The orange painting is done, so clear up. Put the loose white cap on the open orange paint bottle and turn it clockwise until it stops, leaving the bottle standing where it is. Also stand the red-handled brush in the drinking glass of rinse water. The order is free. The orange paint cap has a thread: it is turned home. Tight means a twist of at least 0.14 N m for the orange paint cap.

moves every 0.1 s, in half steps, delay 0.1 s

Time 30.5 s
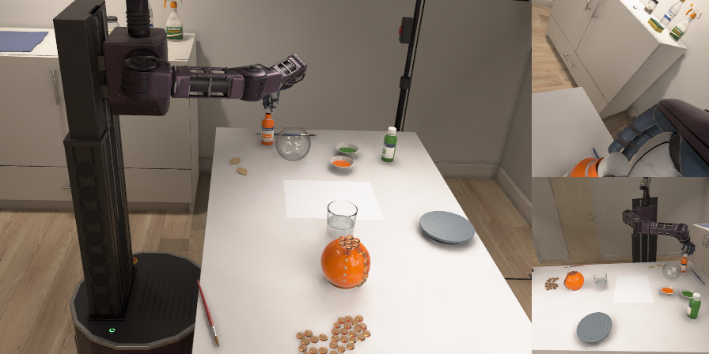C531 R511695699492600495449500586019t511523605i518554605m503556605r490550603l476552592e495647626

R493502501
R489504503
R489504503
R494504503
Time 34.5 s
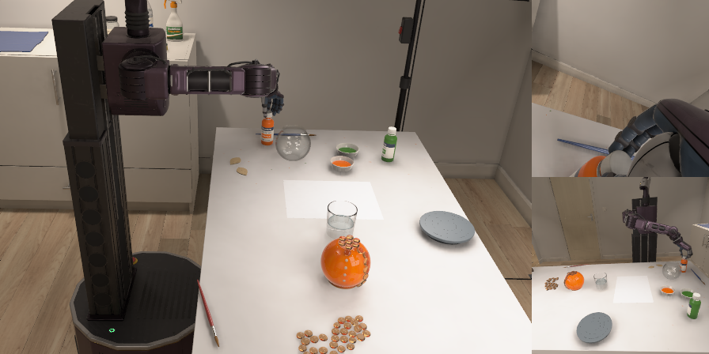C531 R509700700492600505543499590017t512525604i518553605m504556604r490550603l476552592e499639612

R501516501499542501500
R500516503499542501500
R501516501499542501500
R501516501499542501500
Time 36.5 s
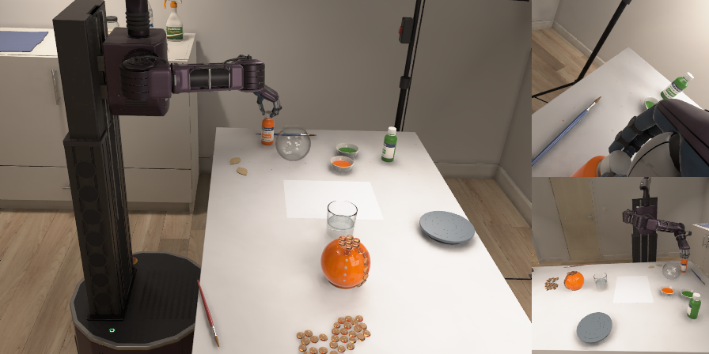C531 R510700701500600509600499508018t512525603i517554605m503557605r490550603l476552592e494642629

Rt500497500i500503500m500503500r500504500l500504500
Rt500496500i500505500m500505500r500506500l500506500
Rt500490500i500509500m500510500r500512500l500511500
Rm500505500l500511500
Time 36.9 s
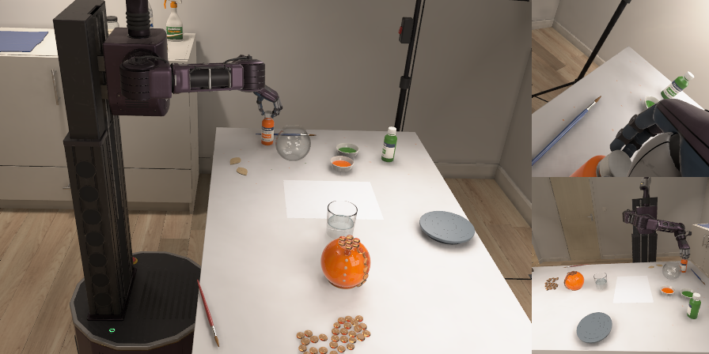C531 R510700701500600509600500508027t512521604i518559605m503561605r490554603l476557592e494641628

Rt500495501r500509500
R499498501i500501500
R499492501489490500500
R500488503480476500500
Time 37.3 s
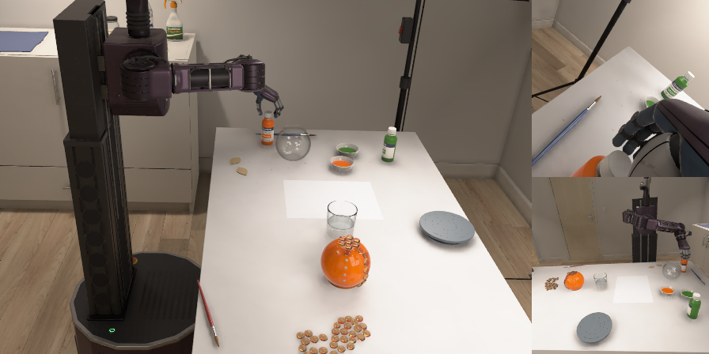C531 R510700701500600509600500508039t512514605i518565605m503565605r489565603l476567592e494641629

R500484503484466498500
R500484500493458498500e510502473
R497490497499436501500e518536444
R497498497501410501500e519558425
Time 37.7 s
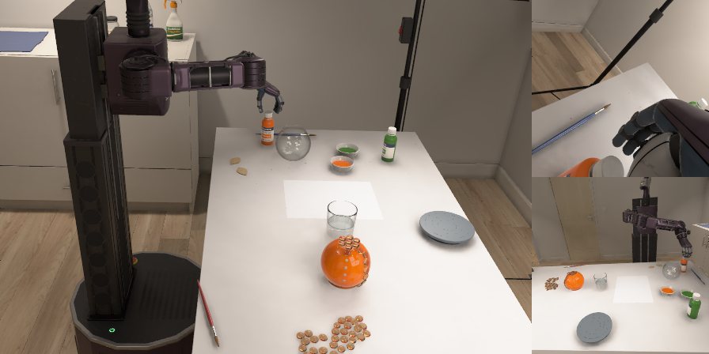C531 R510697701499600499594501534038t512514605i518565605m503565605r489565603l476567592e495639627

R499502496503396500500e515556424
R499500496501394499500
R499500499500398500500
R499498499501400501500
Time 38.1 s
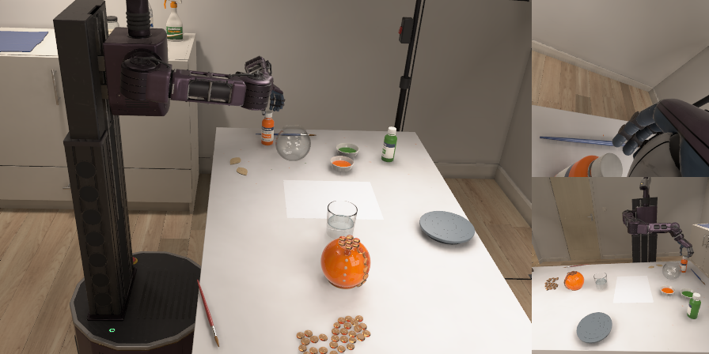C531 R510697700500600499549501587038t512514605i518564605m503565605r490565603l476567592e498648614

R499498499501404501500
R499500499501402501500
R500500500501400501500
R497500500501396501500e482500570
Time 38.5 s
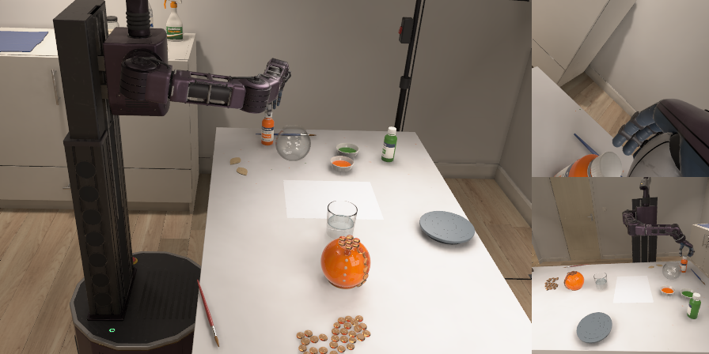C531 R510697700499600499482501598038t512514605i518564605m503565605r490565603l476567592e498650613

R497498500503418500500e484484563
R497496503503458500500
hold
hold
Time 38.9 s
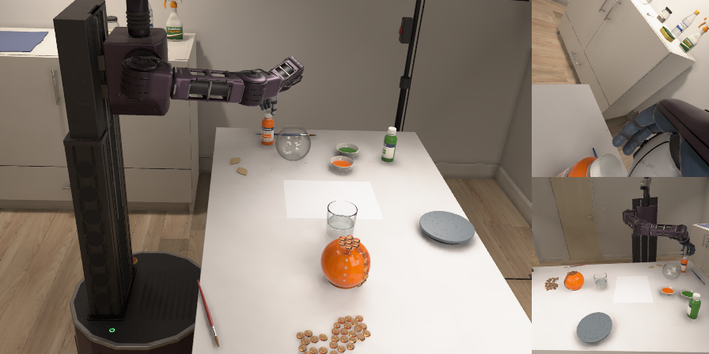C531 R510697700499600500441499581038t512514605i518564605m503565605r489565603l476567592e495650625

R499500499
R497502500500500497500
R496502499500500494500
R496502499
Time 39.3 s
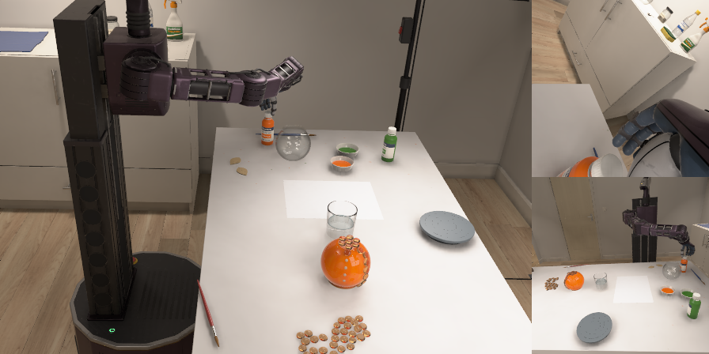C531 R509697700500600500441500581038t512514605i518564605m503565605r489565603l476567592e495650625

hold
hold
hold
R499500501
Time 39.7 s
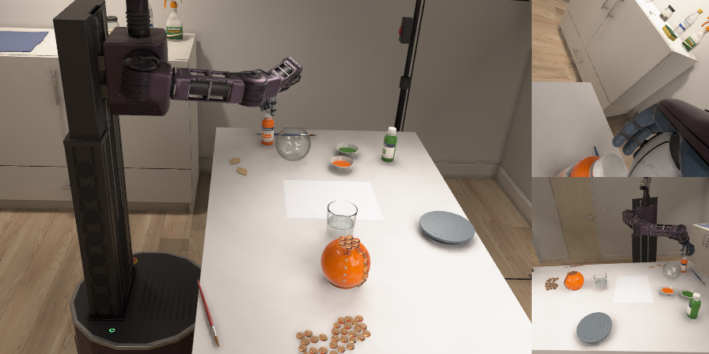C531 R509698699501600500441501581038t512514605i518564605m503565605r489565603l476567592e495650624

R499498501500500503500t501506500i500495500m500496501r500494500l501495500
R497498503
Rt500506500i500495500m500495500r500494500l500495500
Rt500505500i500495500m500494500r500494500l500495500
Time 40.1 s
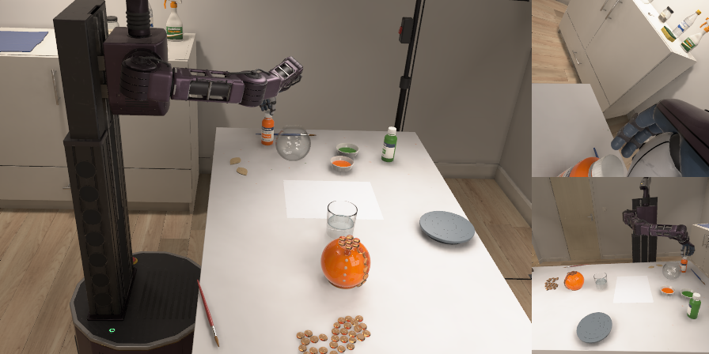C531 R509698700500600500441500581030t513519605i518560605m503562606r490560603l477562592e495650624

Rt500505500i500495500m500494500r500494500l500495500
Rt500505500i500495500m500495500r500494500l500495500
Rt500502500i500495500m500494500r500494499l500495500
Rt500500499i500495500m500499500r500494499l500495500
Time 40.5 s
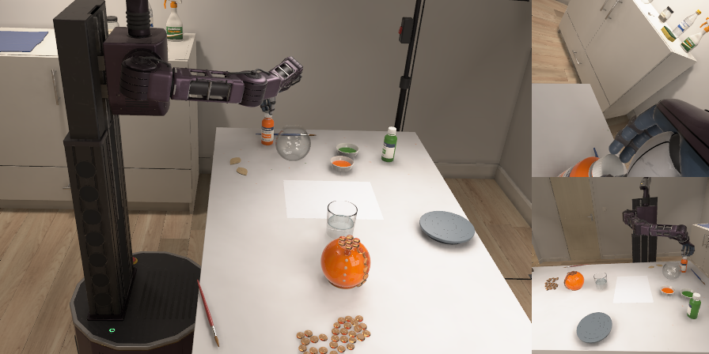C531 R509698700500600500441500581020t513523605i518555605m503556606r490553603l477556592e495650624

Rt500509498i500497499m500498499r500498500l500496500
Rt501511497
Rt501511498m500498499r500499500l500498500
Ri499497499m501497499r500499500
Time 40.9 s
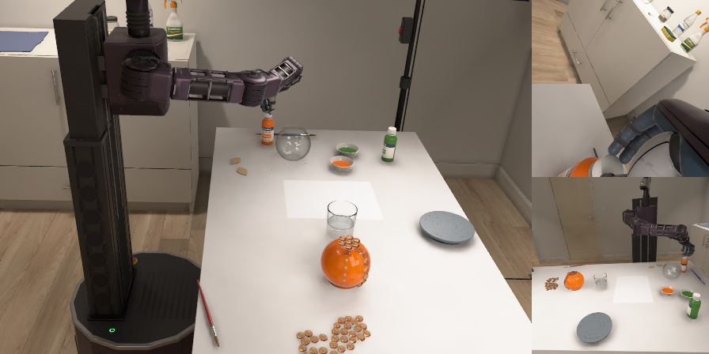C531 R509697700500600500441500581017t513525604i518554605m503555605r489550602l477552592e495650624

Rt500507498
Ri500496499l500499500
Rt500506498m500497499
R499504501t500507498i500497499
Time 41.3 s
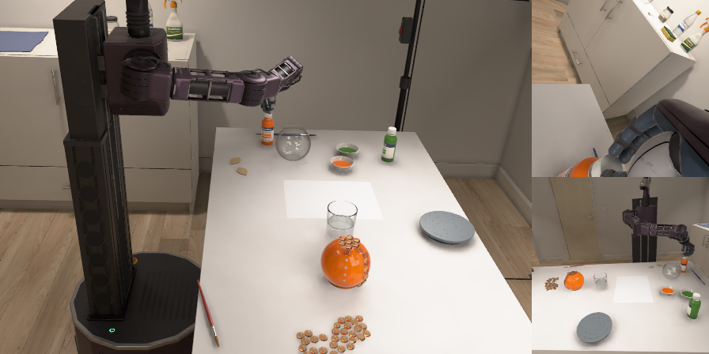C531 R509697700500600500441500581013t513528604i518552605m504555605r489549602l477550592e495650624

R499508501t500508498i500497499
R499514501t501510497i500496499m500496499
R499520501
R499526501t501512497i500495499
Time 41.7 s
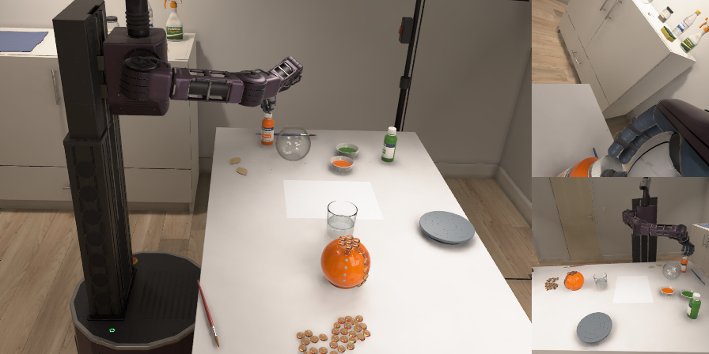C531 R509697700500600500441500581013t513527604i518551605m503554605r489549602l477550592e495650625

R499530501t501513496m500495499
R500532500499506501500t501514495i499494498
R501534501497536500500t501515495i499493498m500495498
R500534503497568500500t502517494
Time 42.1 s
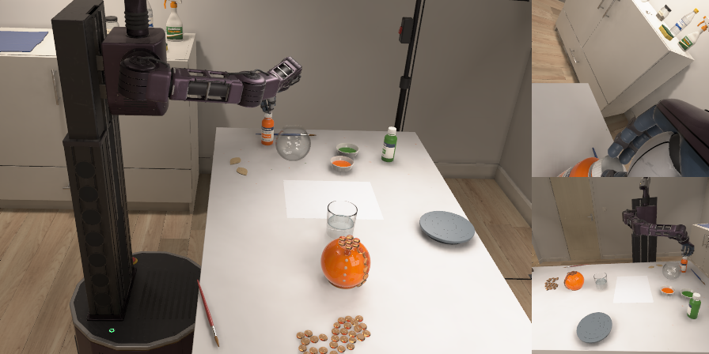C531 R509697700500600501444500583013t512527603i518551604m503554605r489549602l477550592e495650624

R500534503499588501500
R501534501500594503500
R500536503500594503500
R500536503500592503500
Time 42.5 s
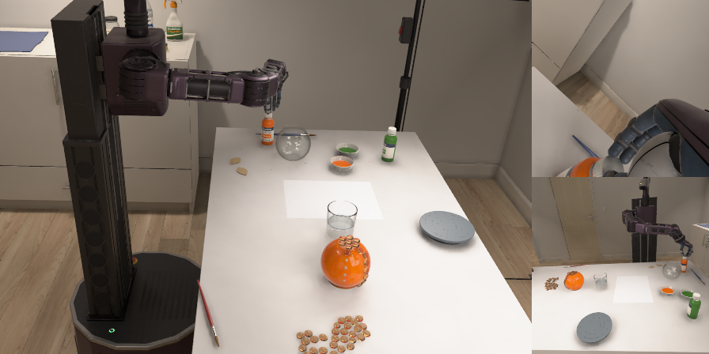C531 R509698700501600500502500600013t511528603i517551605m503555605r489549602l477550592e498646614

R500538503499592504500
R501538501499592504500
R503538503499594501500
R504536501499594501500t503512497i500495499
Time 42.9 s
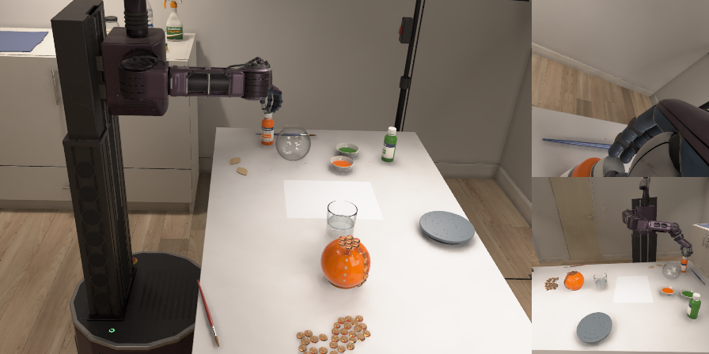C531 R509698701500600501561499579013t511528603i517551605m503555604r489549602l477550592e498642615

R504536501499594501500t503511497m501495499
R504538501497588503500t503505499i500498499m501496500
R503536500497560503500
hold
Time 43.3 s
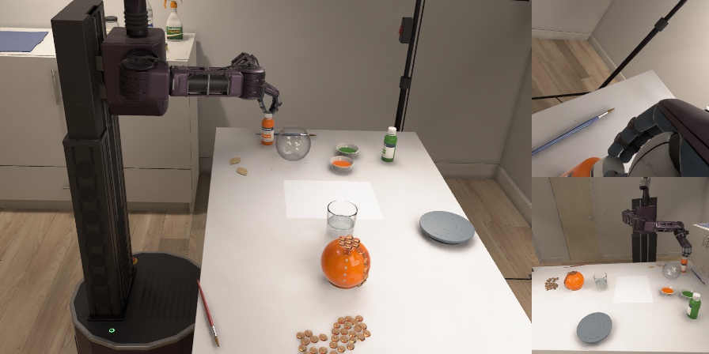C531 R509698701501600501596499530013t511528603i518552604m504556605r489549602l477550592e495646625

hold
hold
R500514500e500482506
R500496500e501464504
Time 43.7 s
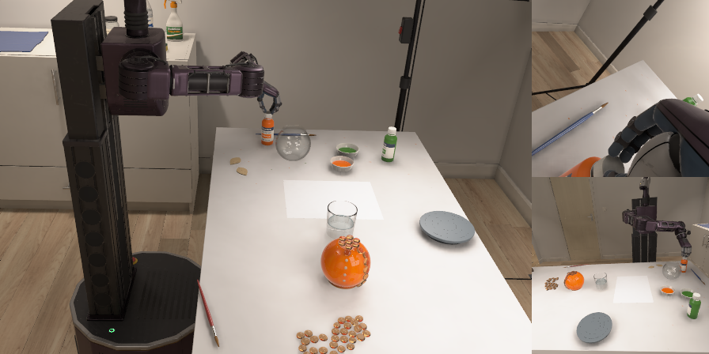C531 R509698701501600501597499525013t511528603i518552604m504556605r489549602l477550592e494645628

R500488500e501468504
R497486500t501505499i500498500
R497490500t500498501i500503501m500502500r500504500l500504500
R499494499500498500500t500488502i500510502m499508501r500509500l499511501
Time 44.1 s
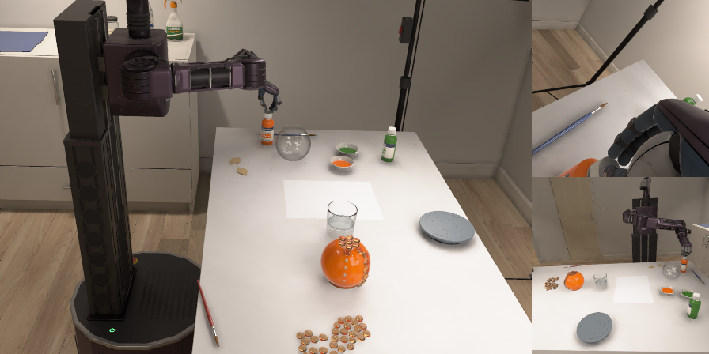C531 R509696701500600500597501525006t513532602i517550604m504552605r489549602l477550592e495640628

R499498499500484500500t500483502i500513501m499512501r500512500l500514500
R500498497500466500500t500486501i500511500l500512500
R499498499500440500500m500505500r500508500l501507499e515516452
R497500497500420500500r500505500e515546438
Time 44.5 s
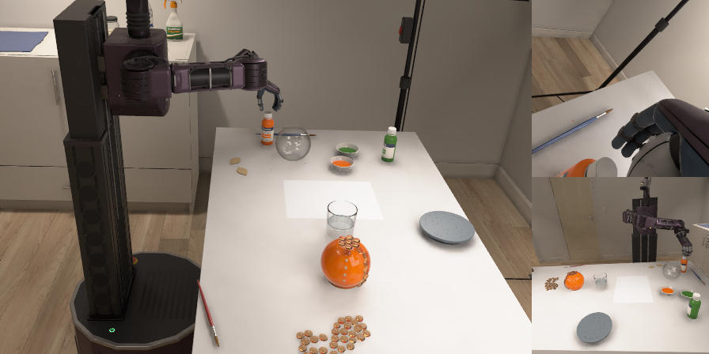C531 R510695701500600499592501540035t513516605i518563605m503564606r489561602l476565592e496639625

R497500497500408500500e512554432
R497502497501406499500
R499500499503406500500
R499500499501404501500
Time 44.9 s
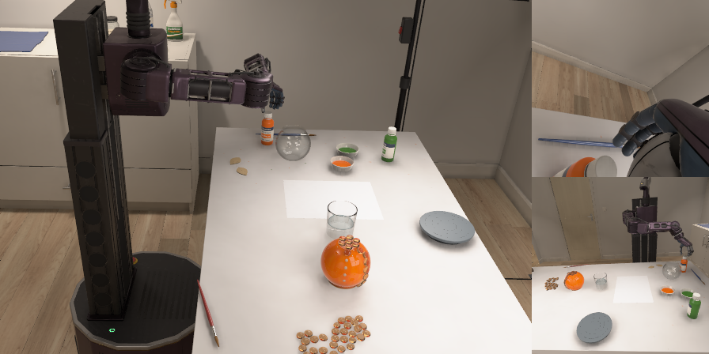C531 R509695700500600499550501587038t513514605i518565605m503564606r489565602l477567592e498647614

R499500499501404501500
R499500499501404501500
R499500499500406500500
R497500500500410500500e486508555
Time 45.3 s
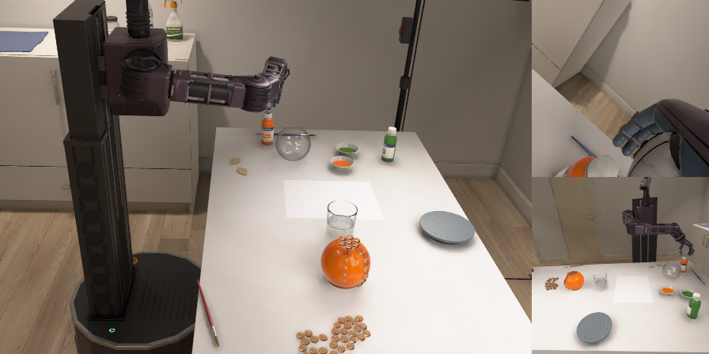C531 R509695699500600500486500599038t513514605i517565605m503564606r489565602l477567592e498649612

R496498501503440500500
hold
hold
R500500500499500499500
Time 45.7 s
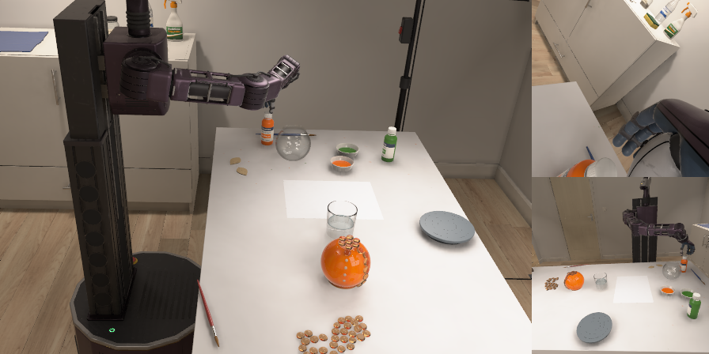C531 R509695700499600501453499588038t513514605i517565605m503564606r489565602l477567592e496650620

hold
hold
R496510501
R496520501499500499500
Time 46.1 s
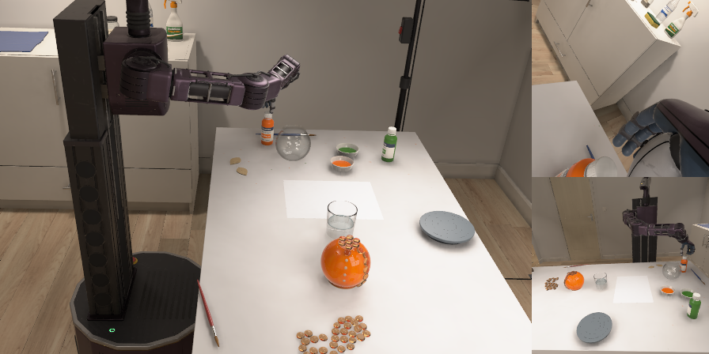C531 R509695700500600500453500588038t513514605i517565605m503564606r489565602l477567592e496650620

R496518501
hold
hold
hold
